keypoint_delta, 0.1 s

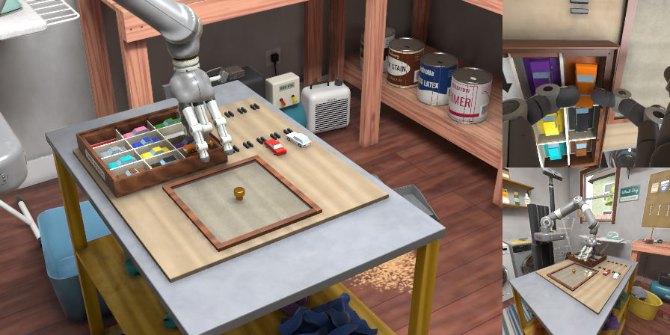R -159 839 1497, 7 99 -13, 48 -15 -87, 12, tips 0 -20 158, 30 105 171, 0 16 160, -30 105 171. Base. Camera 914, -2 52 85, 100 4 0

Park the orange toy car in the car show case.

R499513500509497489497501510t500502499i500501499m500496498r500500500 B500500500
